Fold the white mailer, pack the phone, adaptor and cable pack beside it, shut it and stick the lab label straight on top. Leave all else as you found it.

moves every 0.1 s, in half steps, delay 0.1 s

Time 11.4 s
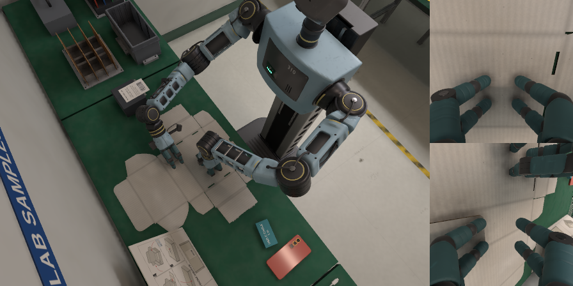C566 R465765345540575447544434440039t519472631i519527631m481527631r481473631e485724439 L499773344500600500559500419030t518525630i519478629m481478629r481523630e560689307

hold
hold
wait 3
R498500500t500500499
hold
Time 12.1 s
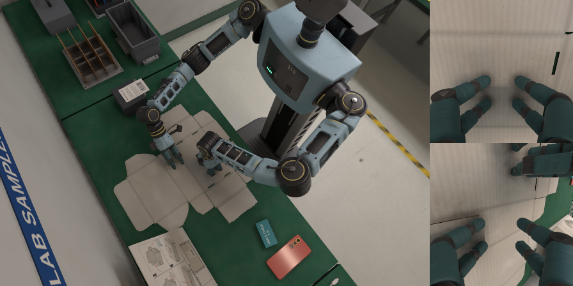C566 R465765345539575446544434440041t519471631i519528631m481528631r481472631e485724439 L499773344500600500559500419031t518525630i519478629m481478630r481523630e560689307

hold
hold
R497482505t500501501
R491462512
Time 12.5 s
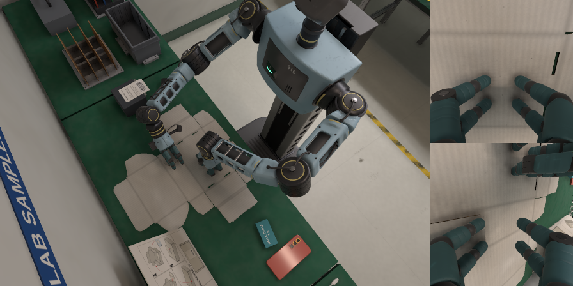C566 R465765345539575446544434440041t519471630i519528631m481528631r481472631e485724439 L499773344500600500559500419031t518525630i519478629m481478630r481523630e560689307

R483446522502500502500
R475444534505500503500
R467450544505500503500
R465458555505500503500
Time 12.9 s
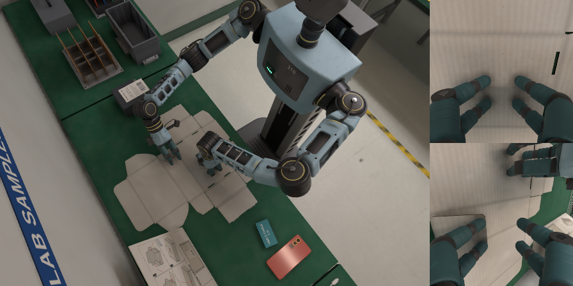C566 R462758349538576447545435439040t519472631i519528631m481528631r481472631e483722441 L499773344500600500559500419031t518525630i519478629m481478630r481523630e560689307

R479466579505498503500e482492564
R499476603507498503500
R523490618
R541506624
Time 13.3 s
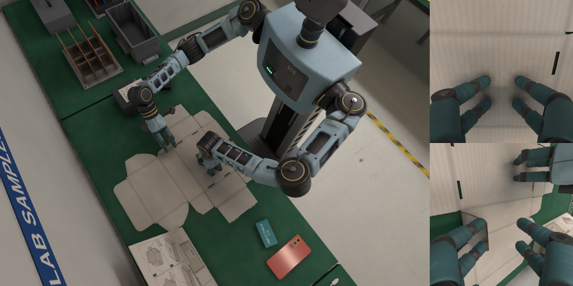C566 R458752360537578449546437437040t519472631i519528631m481528631r481472631e480721451 L499773344500600500559500419031t518525630i519478630m481478630r481523630e560690307

R554520621
R564528617502498500500
R574532610
R582534606
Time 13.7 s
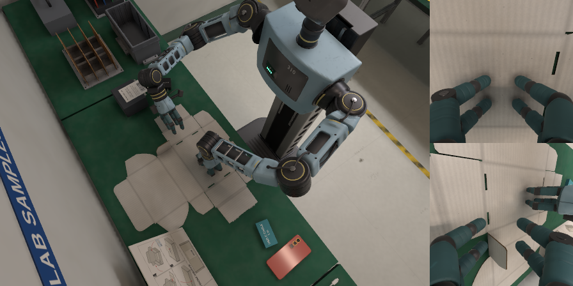C566 R466754381535579450547439436040t519472631i519528631m481528631r481472631e484724473 L499773344500600500559500419031t518525630i519478629m481478630r481523630e560690307

R587536601
R586538597
R576546581
R561552562
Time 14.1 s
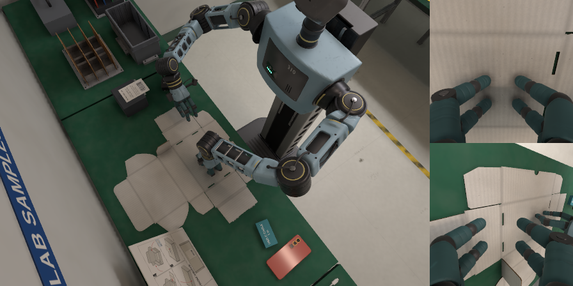C566 R479759398535579450547439436040t519472631i519528631m481528631r481472631e492720494 L499773344500600500559500419031t518525630i519478629m481478630r481523630e560690307

R541550536
R522542517
R511528504
R505516497
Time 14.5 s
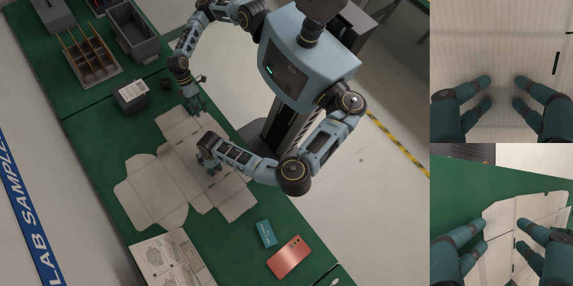C566 R487767406536579450547439437040t519472631i519528631m481528631r481472631e497716503 L499773344500600500559500419031t518525630i519478629m481478630r481524630e560690307

R506508490
R508502488
R509500488t500499500
R509496488
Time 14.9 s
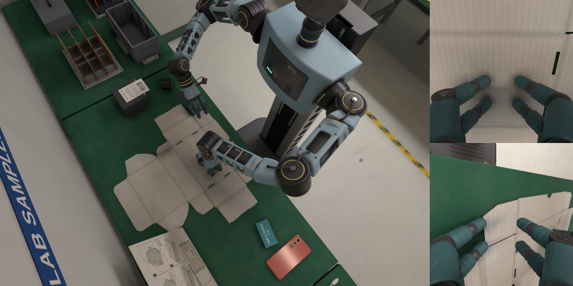C566 R488769405536579451547439436040t519473631i519528631m481528631r481473631e497717502 L499773344500600500559500419031t518525630i519478629m481478630r481524630e560690307

R508492490t500499500
R508486492
R508480492
R508476490
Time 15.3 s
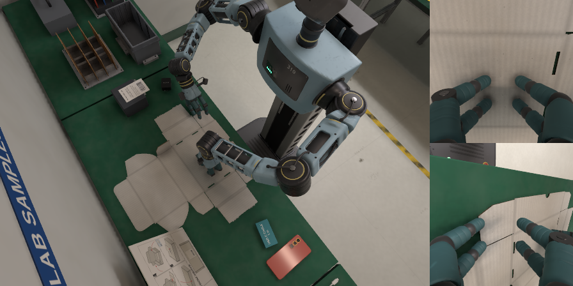C566 R488768404536579451547439436043t519470631i519528631m481528631r481469631e497717501 L499773344500600500559499419031t518526630i519479629m481479630r481524630e560690307

R509470488t500503499r500503499
R513466485t500504499r500505499
R516462480t500506499r500506499
R519460475r500507499
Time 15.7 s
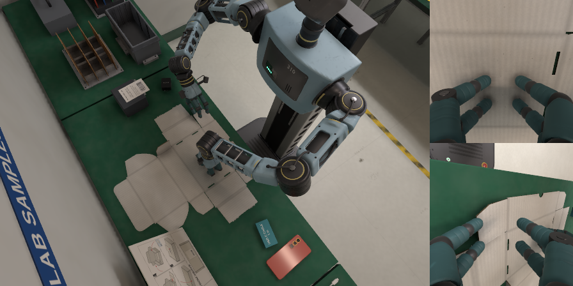C566 R489764403536580451547439436045t519468631i519528631m481528631r481468631e496716501 L499773344500600499559499419031t518526630i519479629m481479629r481524630e560690307

R524460470t500507499r500508499
R528462463t500508500
R535468455495500497500r500508500
R539474448495500495500
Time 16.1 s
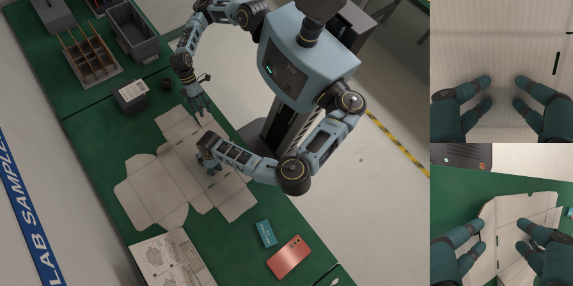C566 R491756400535580452548440436041t519471630i519528631m481528631r481471630e494717499 L499773344500600499559499419031t518526630i519479629m481479630r481524630e560690307

R544486441
R545494438493500495500t500498501r500499501
R545506438493500495500t500495502r500496502
R546516440493500495500t500492502r500493502
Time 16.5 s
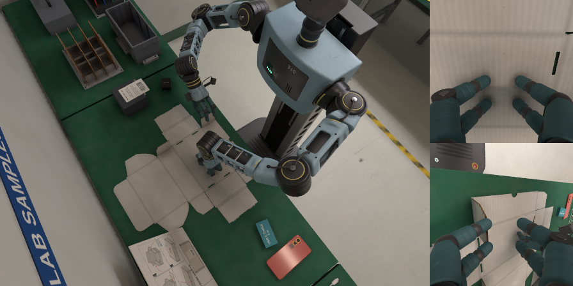C566 R498752392537579450547438437032t519480630i519528631m481528631r481480630e493722492 L499773344500600500559500419031t518525630i519478630m481478630r481524630e560690307

R542528443495500495500t500491502r500492502
R539540448t500489502r500490502
R531548458495500497500t500489502r500489502
R525550468t500494500r500491501
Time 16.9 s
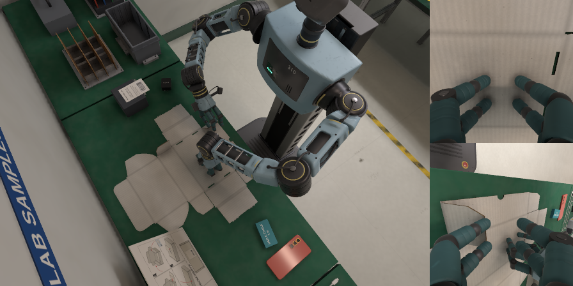C566 R505756382538576448545435439037t519475631i519528631m481528631r481476631e494729485 L499773344500600500559500419031t518525630i519478630m481478630r481524630e560690307

R518546480t500499499r500497500
R511538487498500498500t500501499r500501499
R506526492t500502500r500502499
Rt500502500r500502499
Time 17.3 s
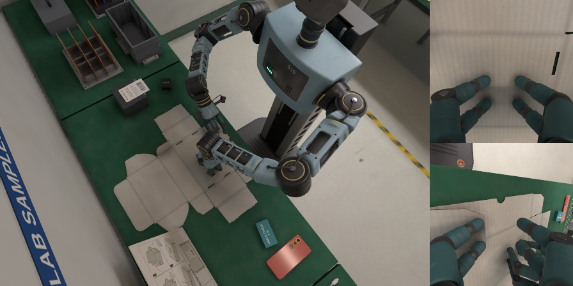C566 R508764378539575447545434440043t519470631i519528631m481528631r481469632e496733482 L499773344500600500559500419031t518525630i519478630m481478630r481524630e560690307

Rr500502500
Rr500501500
hold
hold
R497482505
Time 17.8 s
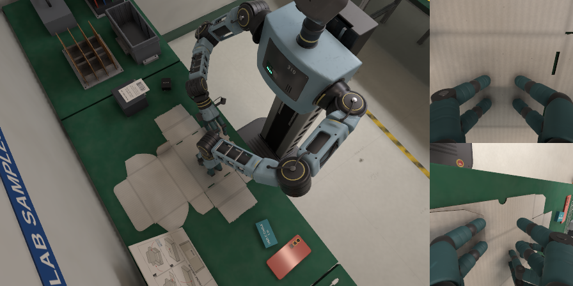C566 R508765377540575447544433440041t519472631i519528631m481528631r481472631e497733482 L499773344500600500559500419031t518525630i519478630m481478630r481524630e560690307

R492462512502500502500
R483448522
R475444532505500503500
R467450542
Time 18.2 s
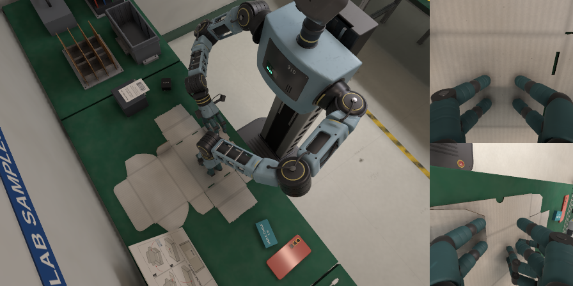C566 R507760379539575447545434440040t519472631i519528631m481528631r481472631e495731483 L499773344500600500559500419031t518525630i519478630m481478630r481524630e560690307

R458460549505500503500
R435468550505500503500
R412472547505500503500
R393484545
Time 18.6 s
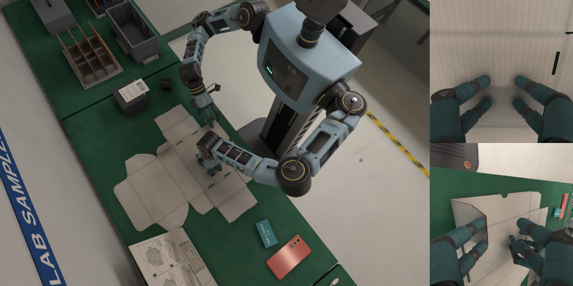C566 R500753387538577449546436438040t519472631i519528631m481528631r481472631e493725489 L499773344500600500559500419031t518525630i519478630m481478630r481524630e560690307

R383500545
R381512546
R382520548502498498500
R387530554505496493500
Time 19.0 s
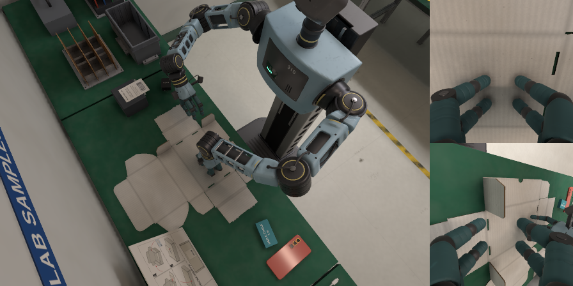C566 R481752395537578450546437437040t519472631i519528631m481528631r481472631e490720492 L499773344500600500559500419031t518525630i519478630m481478630r481524630e560690307

R393538559506492488500
R400546566509488484500
R410546566510486481500
R437534549509490486500
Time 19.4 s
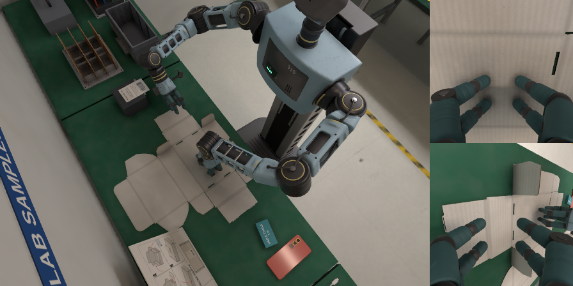C566 R463757404544576453545436438040t519472631i519528631m481528631r481472631e488719488 L499773344500600500559500419031t518525630i519478630m481478630r481524630e560690307

R469520526
hold
hold
hold
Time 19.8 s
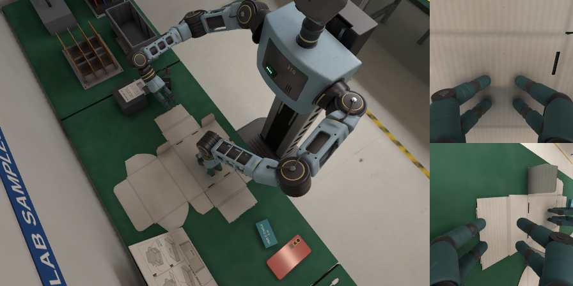C566 R455761411551575458543435438040t519472631i519528631m481528631r481472631e485720484 L499773344500600500559500419031t518525630i519478630m481478630r481524630e560690307

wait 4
R502500498
hold
hold
R503518497
R503534495
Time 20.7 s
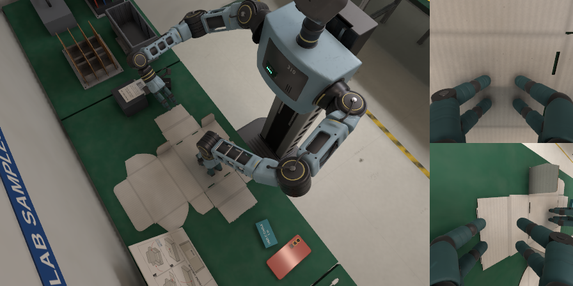C566 R455762411551575458543435437040t519472631i519528631m481528631r481472631e485720483 L499773344500600500559500419031t518525630i519478630m481478630r481524630e560690307

R505542495
R505534495
R506522492
R509510488
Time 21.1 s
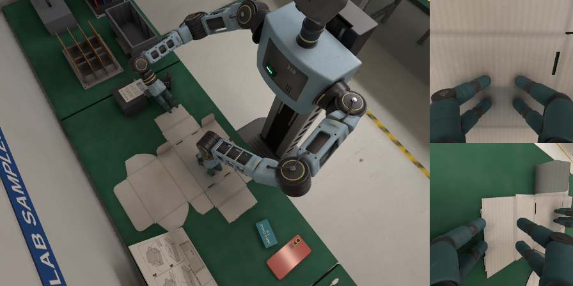C566 R456767410551575458543435437040t519472631i519528631m481528631r481472631e486722482 L499773344500600500559500419031t518525630i519478630m481478630r481524630e560690307

R511502485
R511496485
R511490485r500499501
R511486485
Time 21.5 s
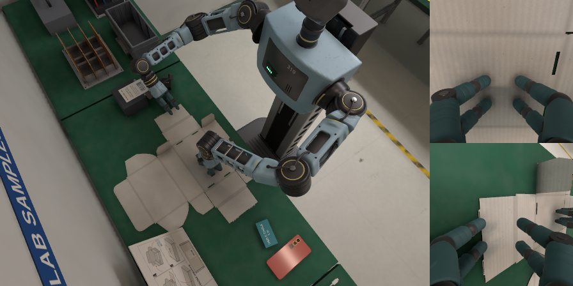C566 R457768409551575458544436437040t519472631i519528631m481528631r481471631e486722482 L499773344500600500559500419031t518526630i519478630m481479630r481525630e560690307

R511480487
R509476488r500506500
R509468488r500510499
R511464485r500513499
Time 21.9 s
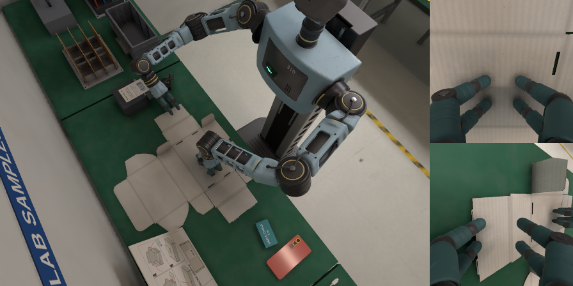C566 R458765407550576458544436437040t519472631i519528631m481528631r481462632e486722482 L499773344500600500559499419031t518526630i519478630m481479630r481525630e560690307

R516458480r500516498
R519454475r500518498
R524454470r500521497
R525458468r500523497
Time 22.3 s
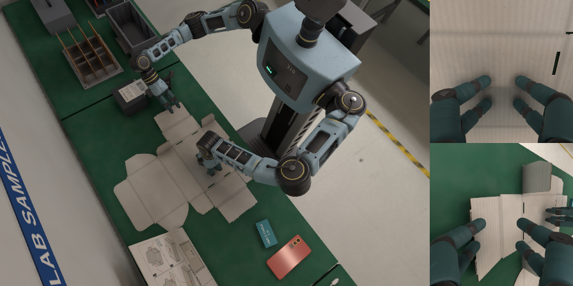C566 R459759406550576459544437436040t519472631i519528631m481528631r481461632e485720483 L499773344500600499559499419031t518526630i519479630m481479630r481525630e560690307

R525468468r500524496
R522480472r500523497
R506500492r500515497
R484512520r500499501
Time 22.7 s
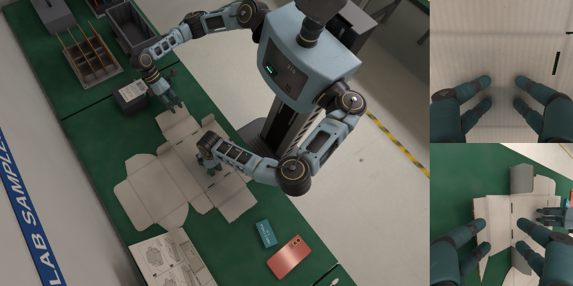C566 R462753401550576459544437436040t519472631i519528631m481528631r481480629e484720481 L499773344500600500559500419031t518525630i519478630m481479630r481525630e560690307

R467530544r500489503
R461546552498500500500r500487503
R462564539498506509500
R468574520495510515500
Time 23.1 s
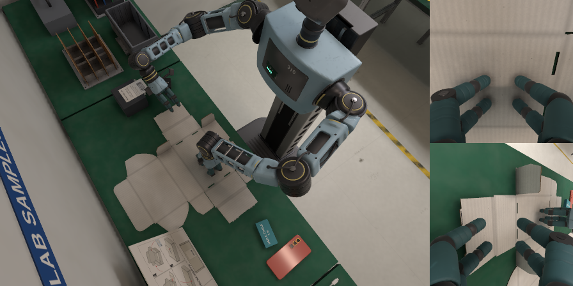C566 R458757406551575458543435437040t519472631i519528631m481528631r481477631e485720483 L499773344500600500559500419031t518525630i519478630m481478630r481524630e560690307

R479564497495514522500
R489546480493512522500
R505522468494510518500r500499500
R520504461
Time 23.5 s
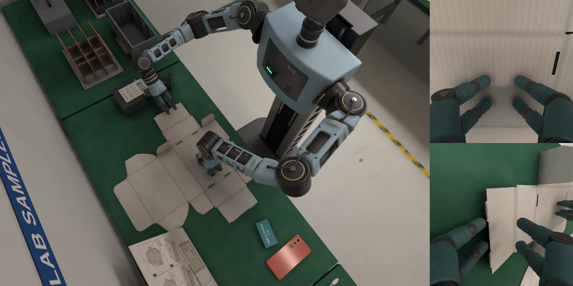C566 R454767408541578453545437437040t519472631i519528631m481528631r481472631e488722485 L499773344500600500559500419031t518525630i519478630m481478630r481524630e560690307

R529474456e498496498
R533446456
R531424456498500498500
R530416460497500497500
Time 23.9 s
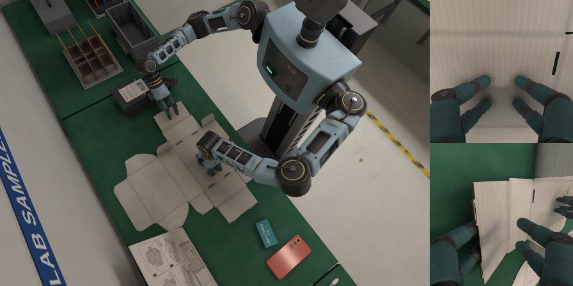C566 R457765401536579450547439436041t519472631i519528631m481528631r481472631e488722485 L499773344500600500559500419031t518525630i519478630m481478630r481524630e560690307

R531414456495500497500
R536420451495500497500
R542428443495500497500r500501500
R549438436
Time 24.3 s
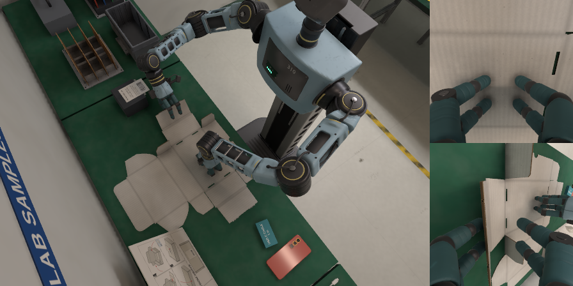C566 R462751394537578449546437437041t519471631i519528631m481528631r481471631e486720483 L499773344500600500559500419031t518525630i519478630m481478630r481524630e560689307

R553450428497498497500
R554460424495498497500t500501500
R558472421495500495500
R553484428r500502500
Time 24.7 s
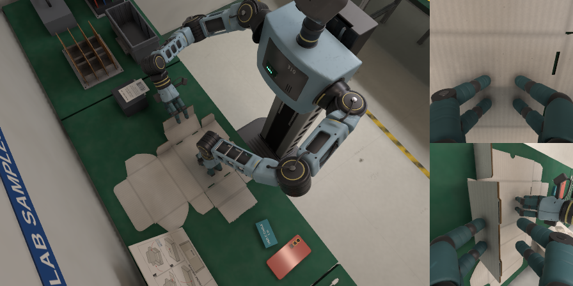C566 R471742383538576448545435439041t519471631i519528631m481528631r481471631e483721476 L499773344500600500559500419031t518525630i519478630m481478630r481524630e560689307

R519494475t500501500
R480502529498500498500
R450514569
R439526584
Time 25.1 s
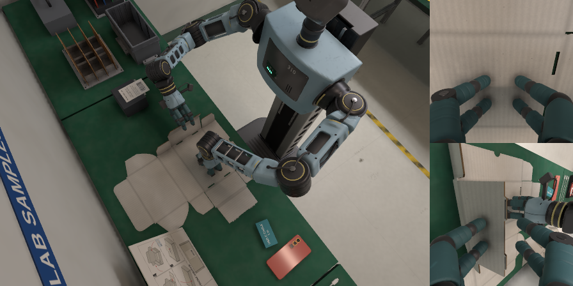C566 R475740377539575447544434439040t519472631i519528631m481528631r481472631e483723473 L499773344500600500559500419031t518525630i519478630m481478630r481524630e560689307

R437542584
R439546582
R442522579r500499500
R447490574
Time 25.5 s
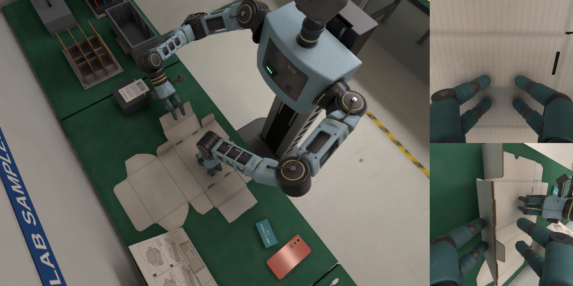C566 R465746391540574446544433440040t519472631i519528631m481528631r481473631e485721482 L499773344500600500559500419031t518525630i519478630m481478630r481524630e560689307

R463478552
hold
R494492508
hold
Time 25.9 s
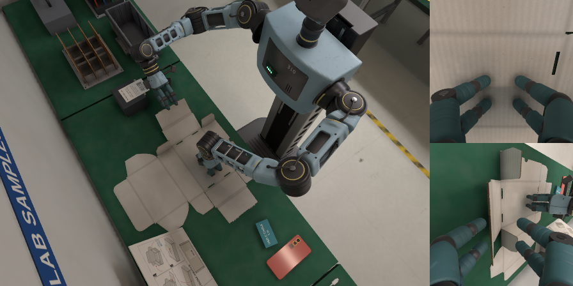C566 R458744401540574446544433440040t519472631i519528631m481528631r481472631e486718486 L499773344500600500559500419031t518525630i519478630m481478630r481524630e560689307

hold
hold
R515476478505500505500 L511482485502500502500
R531456458512500509500 L519452467505500503500
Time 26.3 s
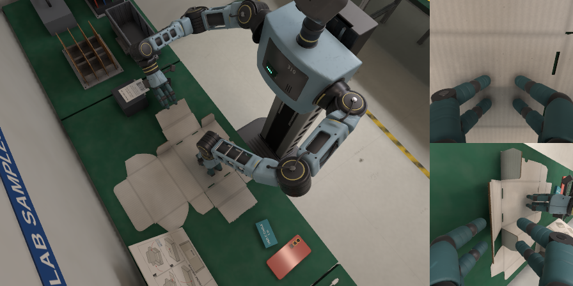C566 R457744401540574446544433440040t519472631i519528631m481528631r481472631e485717486 L499773344500600500559500419031t518525630i519478630m481478630r481524630e560689307

R547460438520500516500 L518436443513500511500m500496501
R556482432527500520500 L514438425522500517500t500502500i500497500m500497500r500502500
R559502427532500525500t500499500 L505458415532500523500i500498500
R557514425535500527500 L500474412537500526500
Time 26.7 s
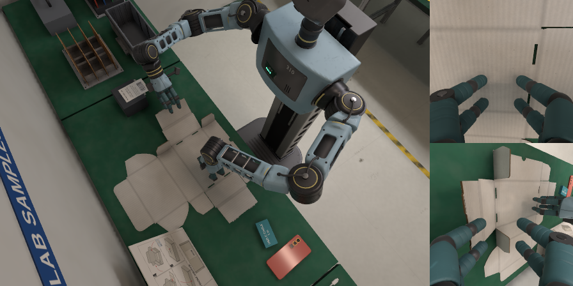C566 R463739393534582454548443434040t519472631i519528631m481528631r481472631e482717481 L501765337495600506559508420038t518527631i519473631m481473631r481527631e569686300

R557520425535500527500 L496484411539500528500
R557526425535500527500 L494488411539500528500
R560536423533500527500 L494488411537500528500
R562550420533500527500 L494490411538498530500
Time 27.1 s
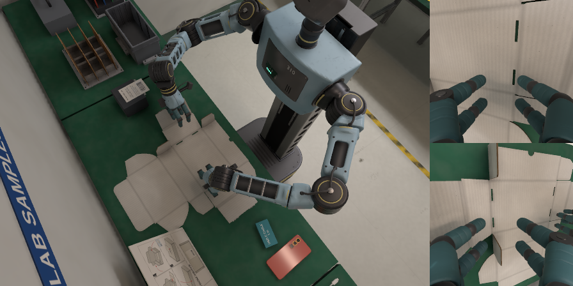C566 R472742381521594472555465424041t519471631i519528631m481528631r481472631e478717465 L500761323481594528556534424041t518529631i519472631m481472631r481528630e584689294

R562564420532500525500 L494498411533498529500
R560574423532500525500 L495512413530498524500
R549590437525500521500 L497530423520500516500
R537600457518500516500 L500544438510500510500
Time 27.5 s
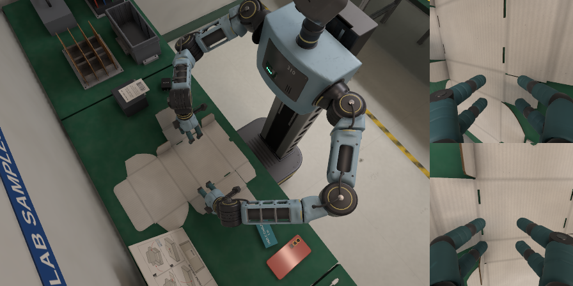C566 R481752367507599492559489420041t519471631i519528631m481528631r481472631e479718446 L498760308467583546549556434041t518529631i519472631m481472631r481528630e590695293

R522598479 L500546463
R511584493 L501540485
R504566501 L498526500
R501550504500500500500 L497514507
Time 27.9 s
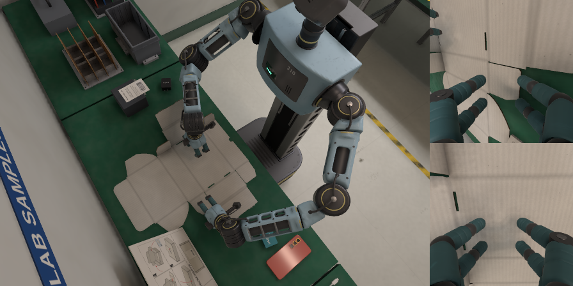C566 R486768361500600500559500419041t519471631i519528631m481528631r481472631e484722438 L498767300464579550546562437041t518529631i519472631m481472631r481528630e588700294

R500532502 L494506512
L493502514
Rt500501500 L491500512
L492496510
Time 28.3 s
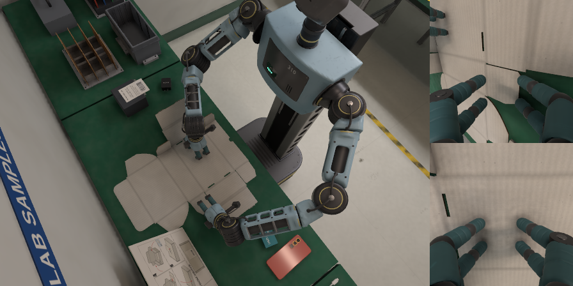C566 R486772361500600500559500419041t519471631i519528631m481528631r481471631e485723438 L498769301463579549546562436041t518529631i519472631m481472631r481528630e587701295

Rr500501500 L492490508r500500501
L494486508t500499501
Rt500502500i500501501 L494480508
Rm500501501 L492474510t500497500r500497500
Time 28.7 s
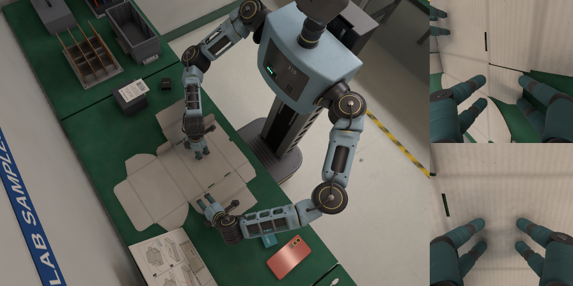C566 R486772361500600500559500419041t519470631i519528631m481528631r481471631e485723437 L497768302464579549547561436043t518531631i519472631m481472631r481531631e587701295

L491468512t500496500
Rt500503500m500502501r500502500 L487464515t500495499r500495499
Ri500502501 L484462520t500494499
L481460525t500493499r500494499
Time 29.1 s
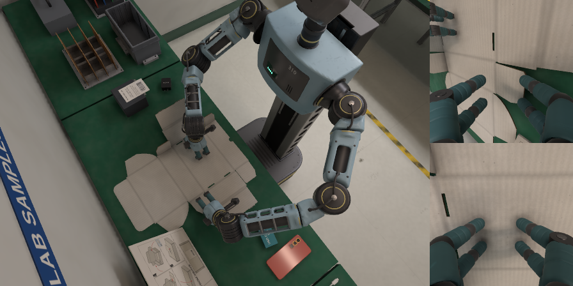C566 R486772361500600500559500419041t519470631i519528631m481527631r481471631e485723438 L496763303464579549547561436044t518532632i519472631m481472631r481532632e587699294

L477460532r500493499
Rt500504500 L472462537t500493499
Rr500503500 L466468547r500494499
Rm500503501 L461474552505500503500t500495500r500495500
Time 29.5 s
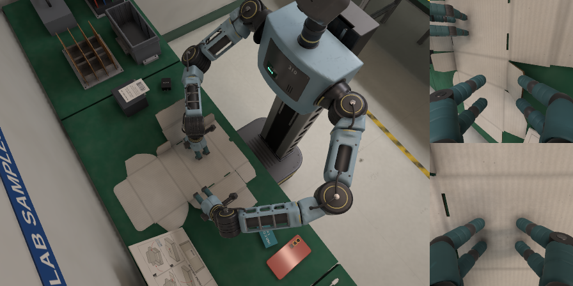C566 R486772361500600500559500419041t519470631i519528631m481528631r481471631e485723438 L494756306464580548547560436041t518528631i519472631m481472631r481528631e586696294

Ri500502501 L458484557r500498501
Rt500504500 L456494559507500505500t501501501r500502501
Ri500502501m500502501 L456506559t501504502r500505502
L456516559505500505500t500506502r500507502
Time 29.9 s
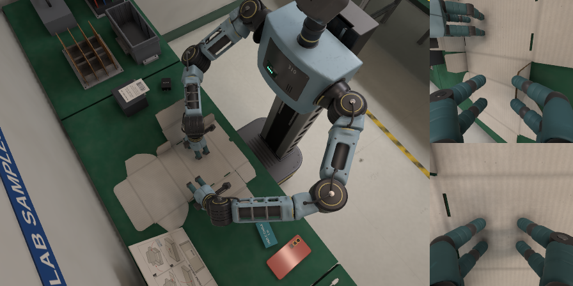C566 R486772362500600500559500419041t519472631i519529631m481529631r481472631e485723438 L488752315463579550547562437033t519521630i519472631m481472631r481521630e582695295

Ri500501501 L460530556505500505500t500507502r500508502
Rm500501501 L464542551t500508501r500508501
R500518502r500501501 L471550542505500503500t500509501r500509501
Ri500500501r500500501 L477552532r500509501
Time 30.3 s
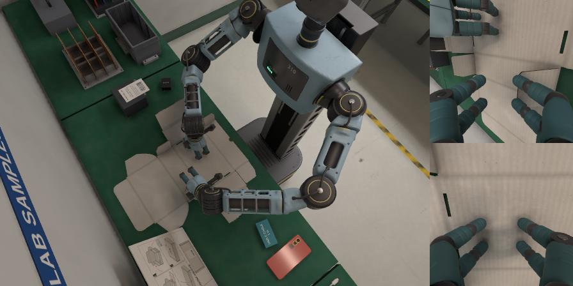C566 R486772362500600500559500420041t519472631i519529631m481529631r481473631e485723438 L481755324462576552545565438036t519523631i519472631m481472631r481524631e576698298

Rt499502500m500500501 L483546522503500503500t500502500r500506500
L489540515t500499499r500504500
L495526507t500498499r500502500
Lr500501500
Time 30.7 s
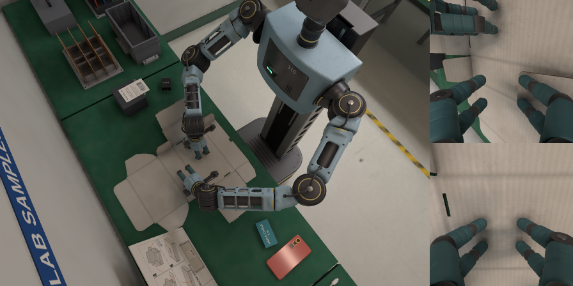C566 R486772362500600500559500420039t518473631i519529631m481528631r481472631e485723438 L477763328461575553544566439042t519530631i519472631m481472631r481532631e573702301

Lr500500501
Rt501500500 Lr500499500
hold
Rt500499500 L498502500502500500500r500498500
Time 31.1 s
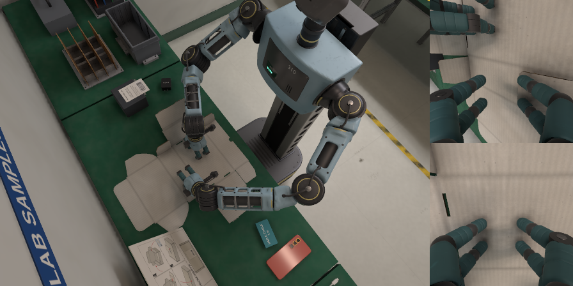C566 R486772361500600500559500420039t518473631i519528631m481528631r481472631e485723438 L477765329460575553544566440041t519529631i519472631m481472631r481531632e573703301

Rt500499500i500501501 Lr500498500
Lr500498500
Rt500499500r500501500
Rt500498500 L502490498
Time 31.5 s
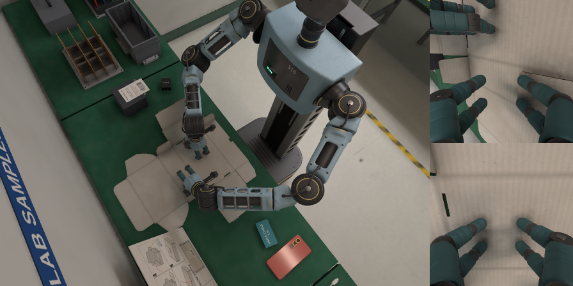C566 R486772361500600500559500420039t519473631i519528631m481528631r481472631e485723438 L477765329461574554544567440041t519529631i519472631m481472631r481529631e572703301

Rm500502500 L506472492498500498500r500499499
Rr500501500 L512454483e514466482
L520444473495500497500
L528446461
